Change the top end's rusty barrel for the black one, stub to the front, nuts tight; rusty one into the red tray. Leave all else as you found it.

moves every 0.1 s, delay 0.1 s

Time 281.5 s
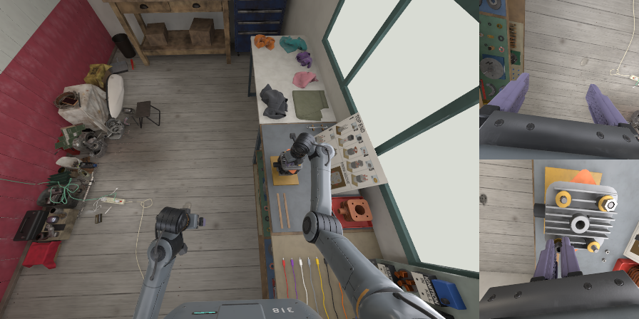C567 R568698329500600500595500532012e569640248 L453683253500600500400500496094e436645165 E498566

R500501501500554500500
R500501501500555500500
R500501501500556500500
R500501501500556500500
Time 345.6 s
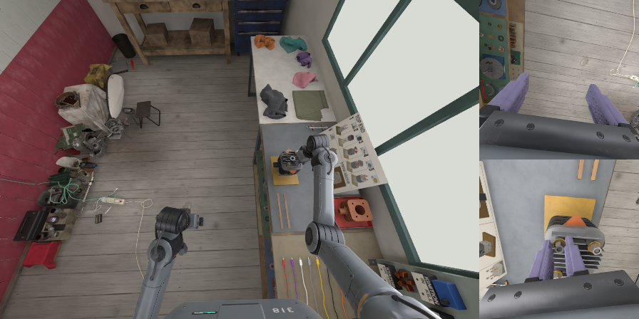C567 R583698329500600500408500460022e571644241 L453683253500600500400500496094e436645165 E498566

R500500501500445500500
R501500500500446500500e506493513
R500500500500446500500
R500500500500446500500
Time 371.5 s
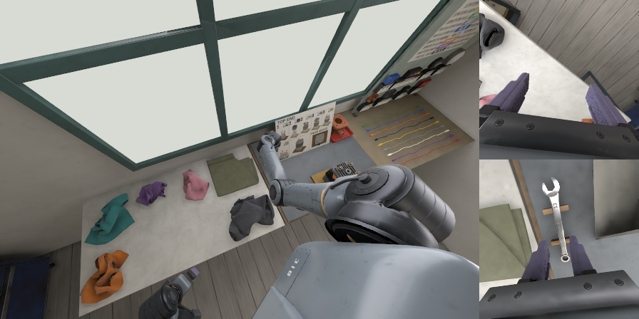C564 R545733367500600500594500535034e542647287 L451684211500600500436500424094e504645139 E450564

hold
R500507500
R501515500
R501521500
R501524501
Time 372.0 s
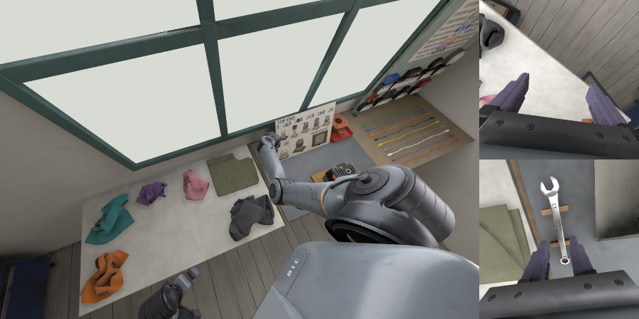C564 R546737367500600500594500535034e542646288 L451684211500600500435500424094e504645139 E450564

R501522501500501500500
R501516501
R500512500
R500509499
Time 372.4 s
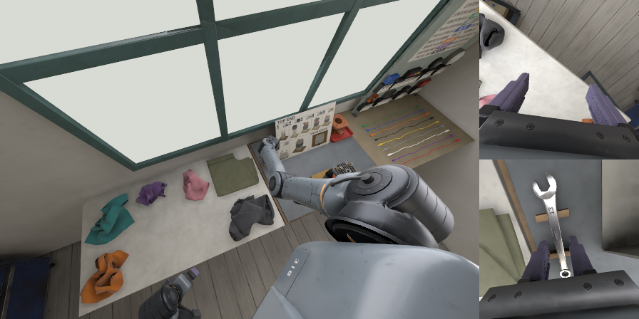C564 R546746367500600500594500534034e542644293 L451684211500600500435500424094e504645139 E450564

R500505500
hold
hold
R500500500500500500466
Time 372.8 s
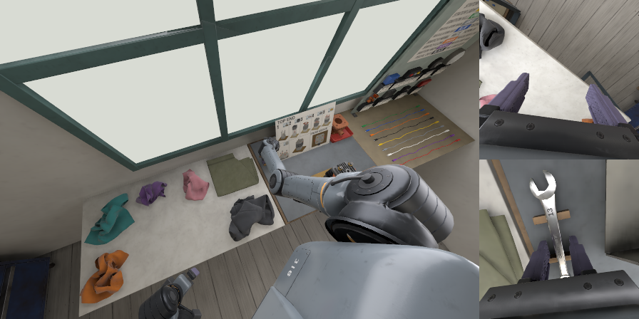C564 R546748367500600500594500534034e542644294 L451684211500600500435500424094e504645139 E450564

hold
hold
hold
hold
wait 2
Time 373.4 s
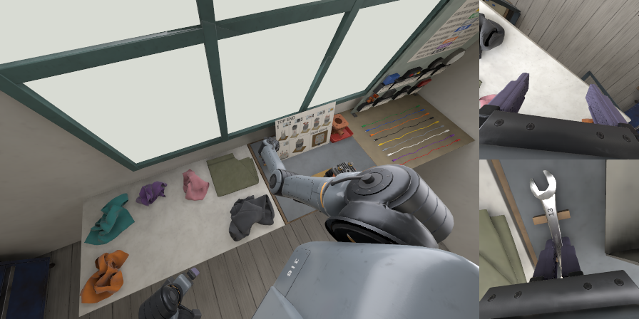C564 R546748367500600500594500534013e542644294 L451684211500600500435500424094e504645139 E450564

hold
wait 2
R500490500
R501479499
R505471495e501509476
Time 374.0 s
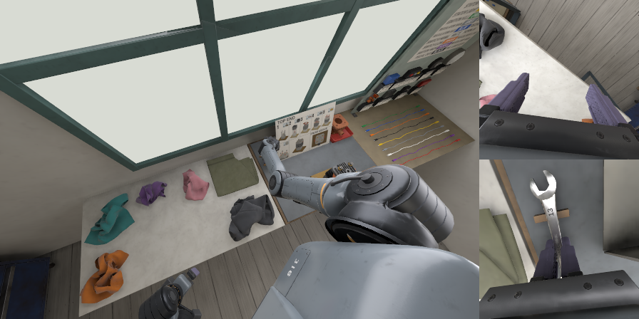C564 R546745367500600500594500534012e542644293 L451684211500600500436500424094e504645139 E450564

R511468488500500499500
R522465476
R530464468500499500500
R538464468499496500500
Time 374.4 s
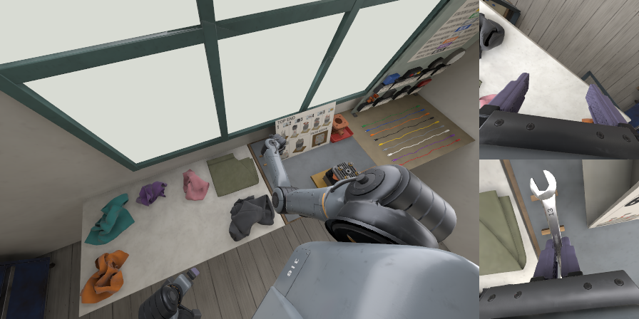C564 R553730359501600501594499535012e545649280 L451684211500600500435500424094e504645139 E450564

R543465472499494500500
R548465479499491500500
R550467482499488500500
R552467486499486500500e533499481
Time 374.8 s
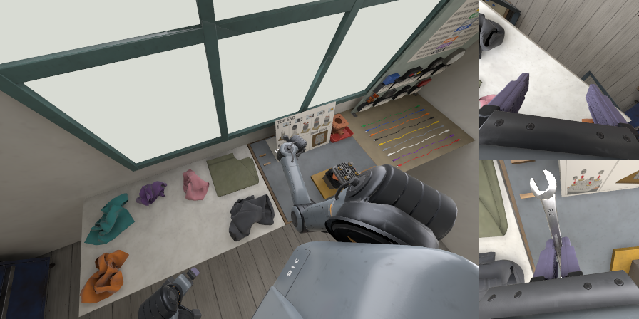C564 R572715348500600500589499545012e561653265 L451684211500600500436500424094e504645139 E450564

R553467487500485500500e526498484
R553467487500485500500e521498489
R553468487500486500500e518498494
R555472487500486500500e514497499
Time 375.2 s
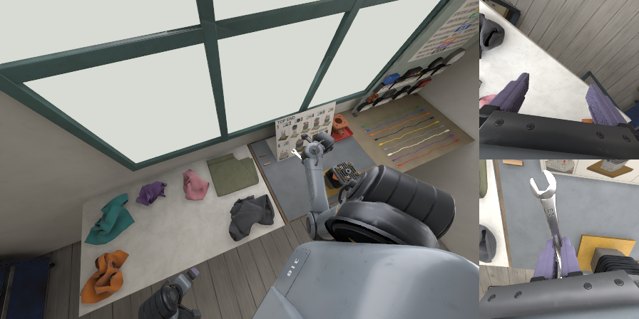C564 R595700342500600501577500564012e574652258 L451684211500600500436500424094e504645139 E450564

R557478487499485500500e510498504
R559486488499485499500e507499509
R561493489500485499500e506500514
R562498489500486500500
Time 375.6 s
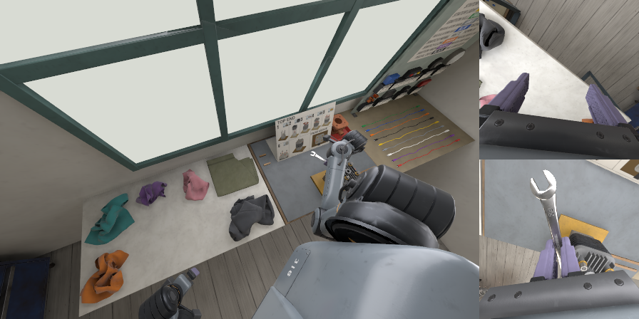C564 R620692336500600500561500579012e578652260 L451684211500600500435500424094e504645139 E450564

R561500489500486500500
R562501489500486499500
R562502489500486499500
R562501489500485499500
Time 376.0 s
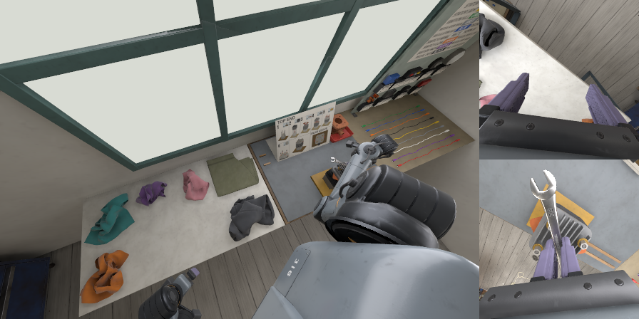C564 R647692331499600500542500591012e583650269 L451684211500600500435500424094e504645139 E450564

R562501490500485499500
R561501490500486499500
R558501490500487499500
R545505492500490499500
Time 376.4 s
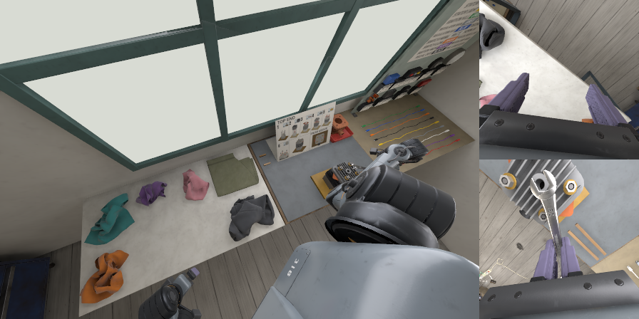C564 R674693326499600500521500598012e595645279 L451684211500600500435500424094e504645139 E450564

R531510495500493499500
R516515498
R506515500500499499500
R501510500
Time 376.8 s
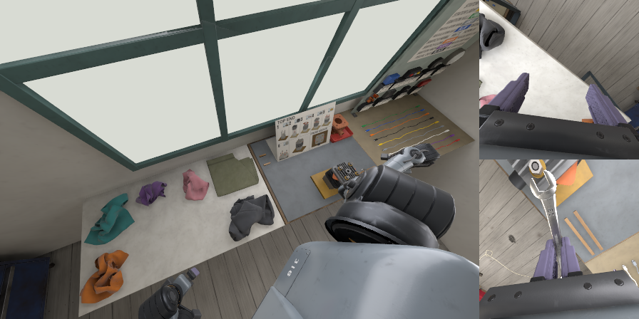C564 R685698324499600500512500599012e604639284 L451684211500600500436500424094e504645139 E450564

hold
hold
hold
R495501500
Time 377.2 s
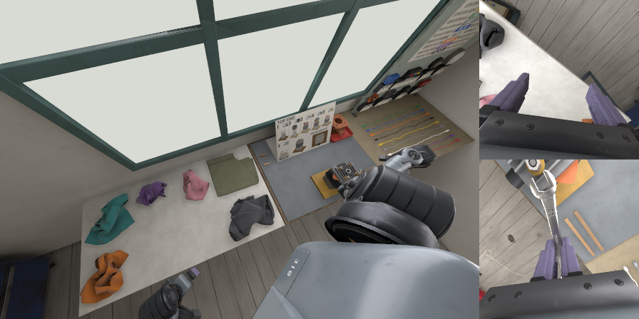C564 R685699324500600500512500599012e604639284 L451684211500600500435500424094e504645139 E450564

R491501500
R490501499
R491501499
R488502499
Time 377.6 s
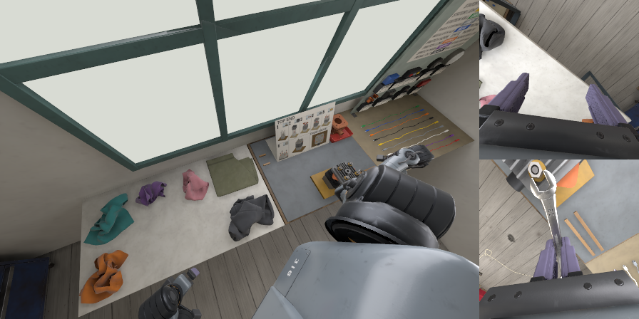C564 R683699324502600500513499599012e602641283 L451684211500600500435500424094e504645139 E450564

R486503498
hold
hold
R486506499
hold
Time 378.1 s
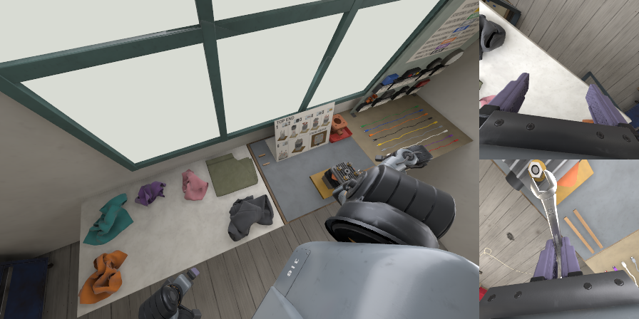C564 R683698324504600501513499599012e600642282 L452684211500600500436500424094e504645139 E450564

R486506499
R489506502499495504500
R491506505499492504500
R491505504499493504500
R491505502
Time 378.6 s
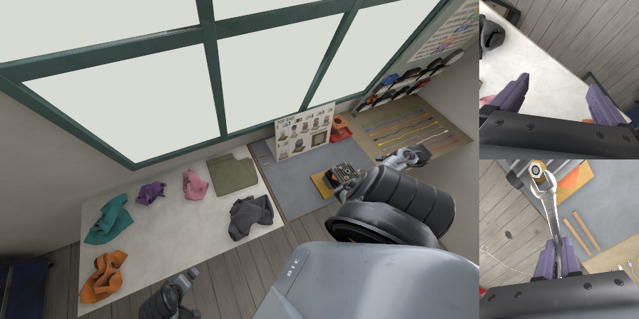C564 R683699325503600500507499600012e601641283 L451684211500600500436500424094e504645139 E450564

R491504498500501503500
R491504494500505503500
R491504492500508503500
R491504492499508503500
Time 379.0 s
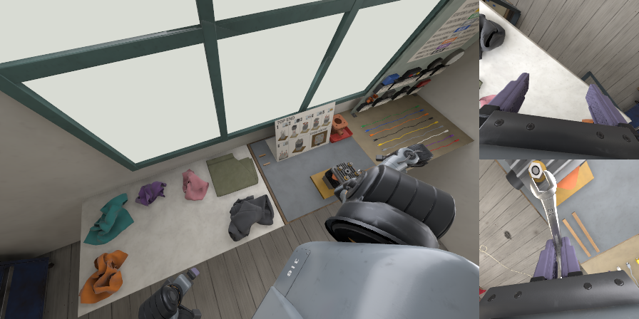C564 R683699325503600501509499600012e601641283 L451684211500600500436500424094e504645139 E450564

R491504493499507503500
R491504495500505503500
R491504498500501502500
R491504501499497502500
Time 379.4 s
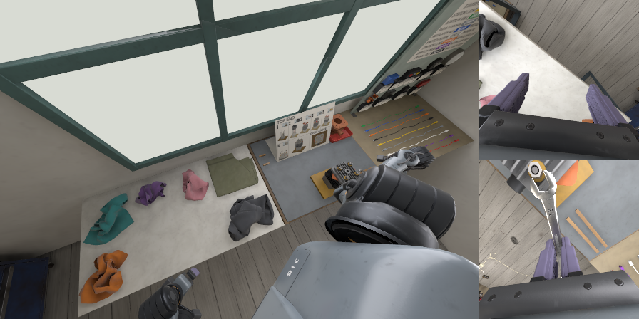C564 R683699322502600501520499598012e601641282 L451684211500600500435500424094e504645139 E450564

R489504503499494503500
R487505504500493503500
R486505502500495503500
hold
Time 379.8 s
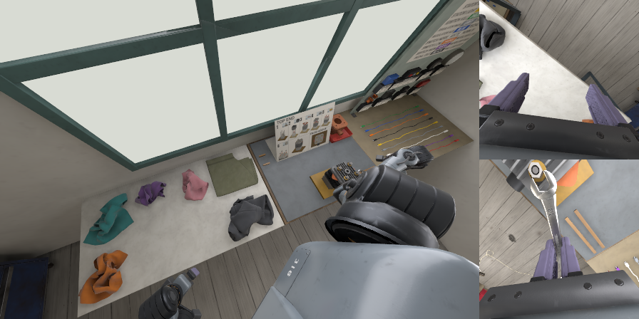C564 R683698323504600501514499599012e600642282 L452684211500600500435500424094e504645139 E450564

R486506499
hold
R486506500499497505500
R489506505499492505500
R491506509499487504500
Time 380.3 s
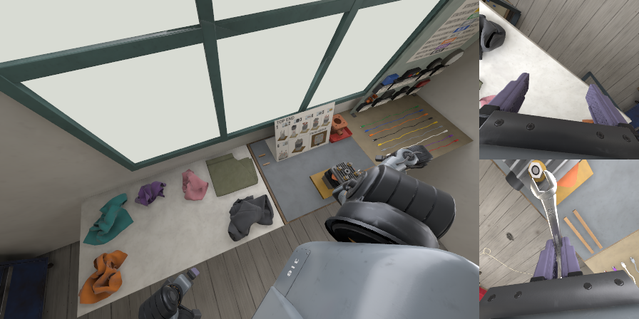C564 R683698324504600501512498599012e600642282 L452684211500600500435500424094e504645139 E450564

R491505509499487503500
R491505505499492503500
R492505497499502503500
R492504489500512503500
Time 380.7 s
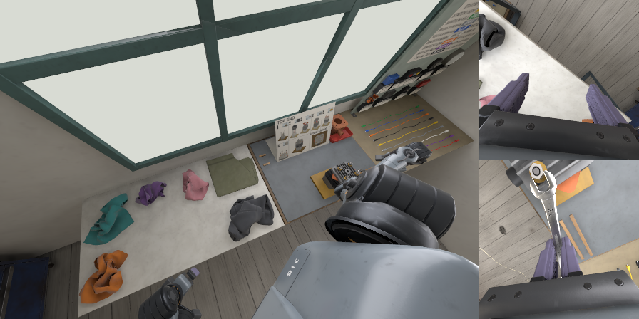C564 R683699328502600500496500600012e602640284 L451684211500600500435500424094e504645139 E450564

R492504485500517502500
R491504485499517502500
R490504487499515503500
R489504490500511503500
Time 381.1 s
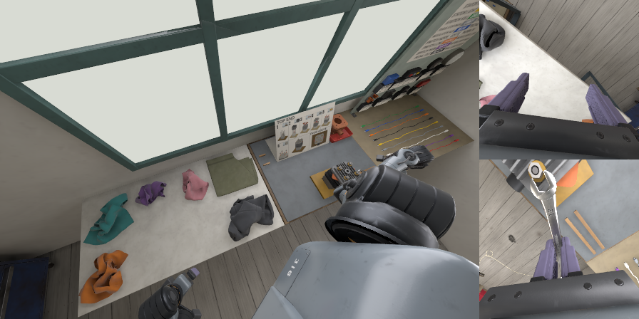C564 R683699323503600501518499598012e601641282 L451684211500600500435500424094e504645139 E450564

R490504497500502502500
R491504504499494503500
R489505508499488503500
R487504509500487503500
